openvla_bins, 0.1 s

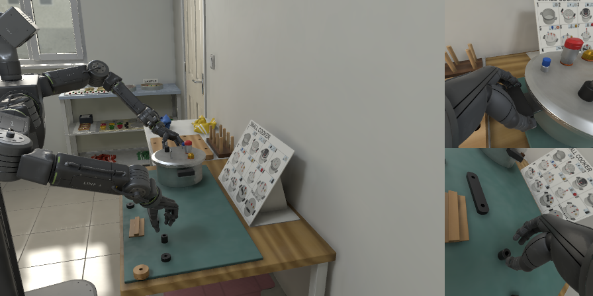R -173 224 1047, 0 94 33, 57 -27 78, 31, tips 13 17 105, 20 61 105, 5 61 105, -9 34 55, -18 33 50. L -214 10 1584, 18 93 -33, -96 9 -26, 60, tips 12 -3 104, 18 -76 106, 4 -76 105, -11 -76 102, -23 -77 91. Base. Camera 624, 0 -94 -33

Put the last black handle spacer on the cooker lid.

128 134 130 128 128 128 99 128 128 128 128 128 128 128 128 128 128 128 128 128 128 128 128 128 128 128 128 128 144 128 128 128 128 128 128 128 128 128 128 128 128 128 128 128 128 128 128
